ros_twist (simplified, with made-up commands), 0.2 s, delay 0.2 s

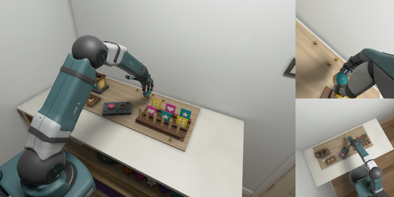R 710 44 122, 0 0 -100, 100 4 0, 32, tips 15 22 124, 21 69 125, 4 69 125. Base. Camera -7 -368 724, 69 39 -62, 52 -85 4

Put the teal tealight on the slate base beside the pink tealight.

twist: {linear: {x: -0.161, y: 0.161, z: -0.029}, angular: {x: 0.00, y: 0.01, z: 0.28}}
gripper: {position: 0.017}
thumb: {thumb_x: 0.000, thumb_y: 0.000, thumb_z: 0.000}
index: {index_x: 0.000, index_y: 0.000, index_z: 0.000}
middle: {middle_x: 0.000, middle_y: 0.000, middle_z: 0.000}
cmd_vel: {linear: {x: 0.000, y: 0.000}, angular: {z: 0.00}}
